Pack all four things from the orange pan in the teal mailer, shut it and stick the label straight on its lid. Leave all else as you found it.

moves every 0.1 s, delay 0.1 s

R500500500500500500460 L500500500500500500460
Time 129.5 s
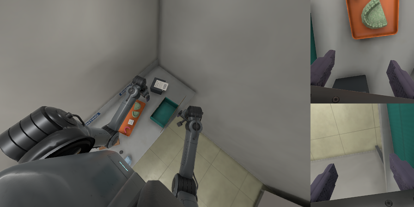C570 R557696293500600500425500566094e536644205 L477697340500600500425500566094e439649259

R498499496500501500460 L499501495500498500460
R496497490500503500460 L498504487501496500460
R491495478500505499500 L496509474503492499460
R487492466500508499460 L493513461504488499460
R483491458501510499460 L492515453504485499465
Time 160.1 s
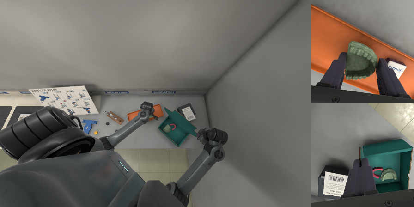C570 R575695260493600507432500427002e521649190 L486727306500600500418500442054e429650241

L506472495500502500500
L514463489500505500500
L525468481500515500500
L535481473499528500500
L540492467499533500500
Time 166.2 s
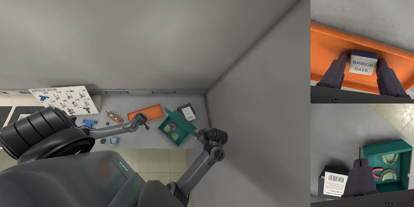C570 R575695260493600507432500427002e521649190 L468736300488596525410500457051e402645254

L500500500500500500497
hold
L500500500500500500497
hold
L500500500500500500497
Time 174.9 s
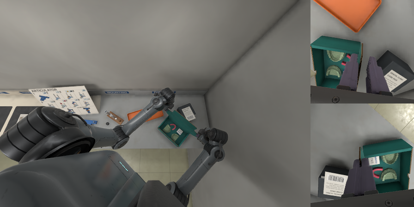C570 R575695260493600507432500427002e521649190 L523695310508599493569500573016e450650255

L500500500500500500497
hold
L500499500500500500497
hold
L500500500500500500497
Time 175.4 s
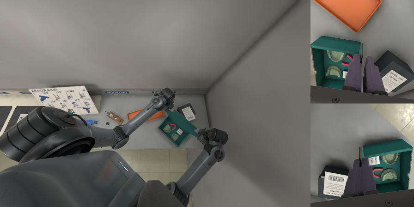C570 R575695260493600507432500427002e521649190 L523695310508599493569500573011e450650255

hold
L500500500500500500497
hold
hold
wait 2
R498500499500506501500 L499500498500494500506
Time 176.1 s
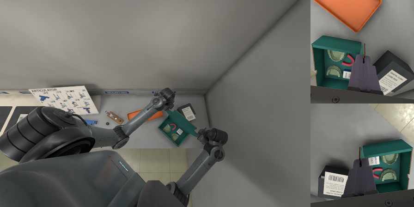C570 R575695260493600507432500427002e521649190 L523695309508599493569500573002e450650255

R496500498500513501500 L498500495500486500500
R492500496500523501500 L496500491501477499500
R489500495501532500500 L496500488501468499500
R486500495501536500500 L496501485500464500500
R484500496500537501500 L497500483500463500500
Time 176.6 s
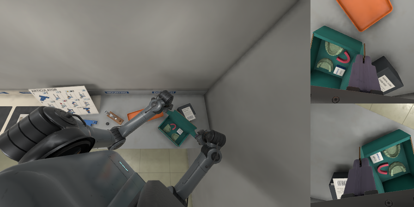C570 R572695257496599510408500460002e518651181 L520695306511599497534499594002e442651253

R483500499501538501500 L499500482500462500500
R483500500502538500500 L501501482500462499500
R483501502502538500500 L503502481500462498500
R483501503503538500500 L504502482501463497500
R483502504505537499500 L505503483502464495500
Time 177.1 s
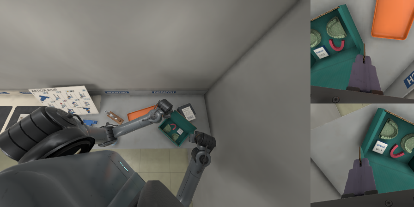C570 R563695257505599512405501532002e525651167 L520695296512599507462498592002e431651260

R483503503508535497500 L505504483503465493500
R484506500512526494500 L501508484506474489500
R485509497515515491500 L496511485510485487500
R486510494515507490500 L493512486511493487500e476495509
R489510494513502490500e557480491 L494512491511498488500
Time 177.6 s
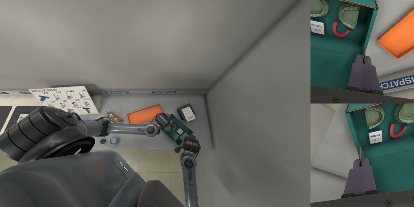C570 R555699256525593526432498573002e551645152 L520699288524593527423501564002e420649270

R491511493513499489500e545483506 L495513491512500489500
R491514493514499488500e522492511 L494515492514501488500
R490516492515499486500e498503508 L493518491515501486500
R490518492516499484500 L492520492516501484500
R491519492517499483500 L493521493517501484500
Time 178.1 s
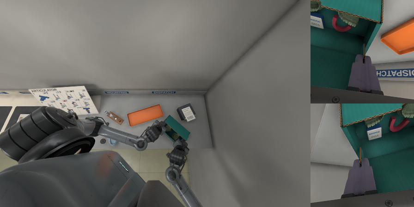C570 R551707252546574549431495573002e560643156 L517707284545574550423504564002e411647267

R493517495515500486500 L495519495515501487500
R495513497512500489500e472509497 L497515496511500490516
R497507499507499493500e480506496 L499509498506500494500
L500504498502500498500
R499500501
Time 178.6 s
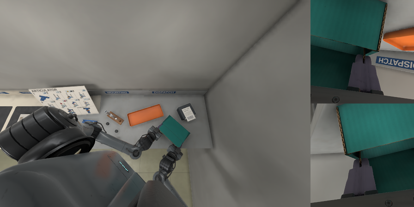C570 R549714250559551562430494571002e549646155 L515714281559551563425506565004e412648262

hold
hold
L500500500
L496497496
L491493491
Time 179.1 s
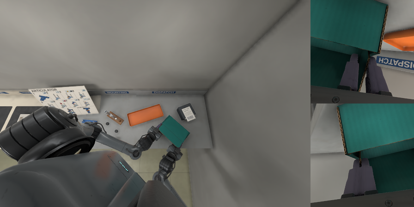C570 R549713250559552562430494571002e549646155 L514714281558551563424506565018e411648262

L484489491493502499500
L479487495483504497500
L478487504474505495500
L480488510468506493516
L485488511465507493500
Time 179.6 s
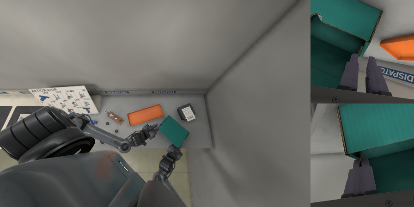C570 R549713250558552563429494571002e549646155 L504707280566565537431535563018e391635279

L490489507464508494500e477451562
L495491502464508494500e490459550
L497492499464507494500e498470536
L498492496463507494500
L500491497463508494500
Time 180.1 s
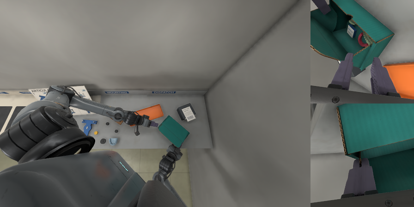C570 R548713250558552562429494571002e549646155 L501702280576563482444576532034e385616303

L502489498463508494500
L503488498463507494500
L503487497464507493500
L503487497464507493500
L503488497466507494500
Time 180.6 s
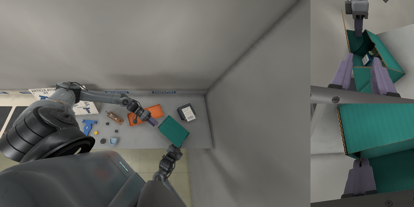C570 R548713250558552562429494571002e549646155 L502695279576524439456587480034e396621306

L504489497470506494500
L509491494480504496500
L515494488
L516497486
L513499487500500500497
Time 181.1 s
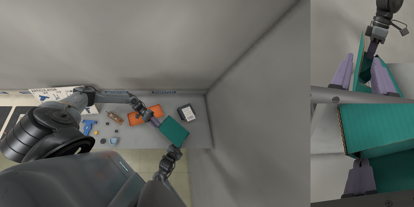C570 R549713250558552562429494571002e549646155 L507691274572500431458580457034e407629305

L508500492
hold
hold
L500500501500500500497
hold
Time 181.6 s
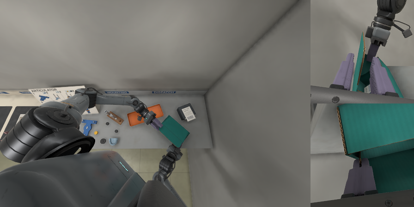C570 R549713250558552562430494571002e549646155 L509691272572500431458580456028e408630304

L500500500500500500497
hold
L500500500500500500497
hold
L500500500500500500497
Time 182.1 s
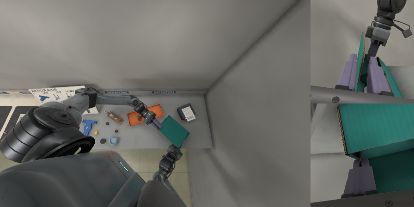C570 R549713250558552562430494571002e549646155 L509691272572500431458580456022e408630304

hold
L500500500500500500497
hold
L500500500500500500497
hold
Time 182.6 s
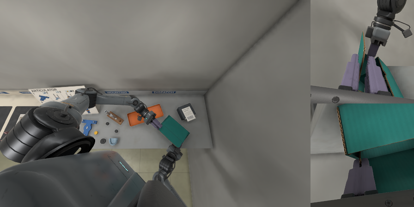C570 R549713250558552562430494571002e549646155 L509691272572500431458580456013e408630304

L500500500500500500497
hold
L500500500500500500497
hold
L500500500500500500497
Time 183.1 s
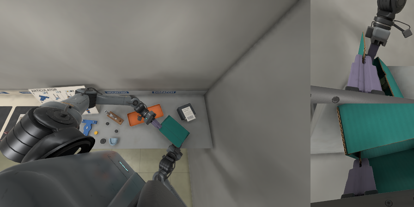C570 R549713250558552562430494571002e549646155 L509691272572500431458580456004e408630304

hold
hold
R500500500501500500516
hold
L500500500500500500506
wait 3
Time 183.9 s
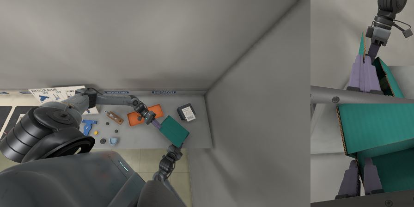C570 R549713250559551563430494571018e549646155 L510691272573500431459580456002e408630304

hold
R496496496e494500494
R492492490e489499486
R496489480499499501500e495494473
R507487471498498502500e509486463
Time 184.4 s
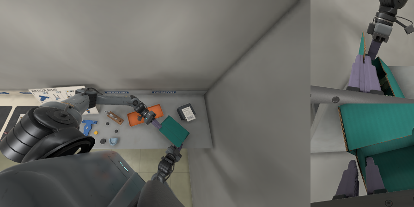C570 R546711245558552563429494570018e547645148 L509691273572500431459580456002e408630304

R522486470498496504500
R532487478497493506500
R533487499496490509500
R526487519494488512500
R521487531494487512500
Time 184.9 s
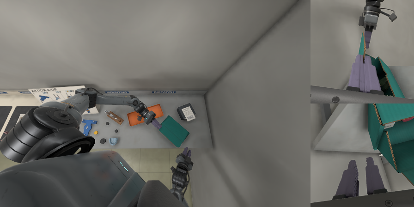C570 R561703240540564566421488560018e570629135 L509691272572500431459580456002e408630304

R518487534494487512540
R514489535493487512540e538475519
R510491536493487512540e531483527
R501496540493486513540e521495536 L499502500503500497500
R490501544491484515540 L498504499508500493500
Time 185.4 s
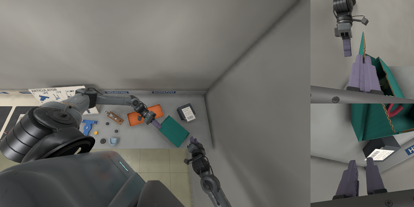C570 R567698260508577563412475541029e587619146 L509692272572500431460582458002e408630304

R482505545491484516540 L497508497515500487500
R474508545491485516526 L496512497522500480500
R469510543491485515500 L497514497527499476500
R469510543492484515500 L499515499529499474500
R470511538493486513500e488501568 L500516501529500474500
